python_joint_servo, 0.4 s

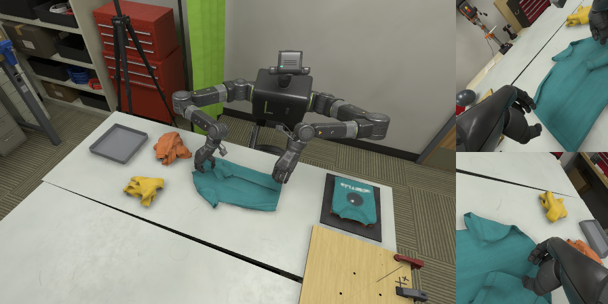R joints 111 52 -87 108 71 -104 108, 544 -270 46, -13 18 -98, 56 -80 -22, 30, tips 15 24 124, 21 69 126, 4 69 125, -12 70 122, -27 72 109. L joints 131 37 -99 110 79 -64 54, 553 63 121, 0 0 -100, -91 42 0, 30, tips 15 -24 124, 21 -69 125, 4 -69 125, -13 -70 122, -28 -72 109. Torso joints 102. Base. Camera 1304 6 1026, -66 -16 -73, -25 97 2
right.servo_j([1.941, 0.910, -1.510, 1.893, 1.233, -1.807, 1.878])
right.gripper.move(0.030)
right.move_thumb(0.015, 0.024, 0.124)
right.move_index(0.021, 0.069, 0.126)
right.move_middle(0.004, 0.069, 0.125)
right.move_ring(-0.012, 0.070, 0.122)
right.move_little(-0.027, 0.072, 0.109)
left.servo_j([2.280, 0.638, -1.734, 1.928, 1.385, -1.122, 0.951])
left.gripper.move(0.030)
left.move_thumb(0.015, -0.024, 0.124)
left.move_index(0.021, -0.069, 0.125)
left.move_middle(0.004, -0.069, 0.125)
left.move_ring(-0.013, -0.070, 0.122)
left.move_little(-0.028, -0.072, 0.109)
torso.move(0.102)
base.move(0.000, 0.000, 0.000)

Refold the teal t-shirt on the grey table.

right.servo_j([1.944, 0.905, -1.512, 1.894, 1.203, -1.784, 1.829])
right.move_thumb(0.016, 0.024, 0.124)
right.move_index(0.021, 0.069, 0.125)
right.move_middle(0.005, 0.070, 0.125)
right.move_ring(-0.013, 0.070, 0.122)
right.move_little(-0.027, 0.071, 0.109)
left.move_thumb(0.015, -0.024, 0.125)
left.move_index(0.021, -0.069, 0.126)
left.move_little(-0.027, -0.072, 0.109)
